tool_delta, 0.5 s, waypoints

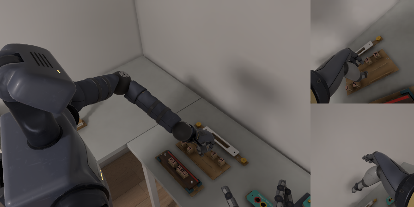R 147 574 332, 9 -3 100, 98 -20 -9, 96, tips 15 -12 123, 21 106 124, 4 106 125, -13 107 122, -28 104 102. L 101 994 766, 0 100 1, -82 0 -58, 14, tips 15 -26 124, 16 -67 125, 7 -43 74, -10 -40 66, -21 -39 59. Camera 1878, -8 67 74, 99 12 0

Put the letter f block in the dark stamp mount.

R500500500 L515466504499501499501t500500500i500500500m500500500l500500500
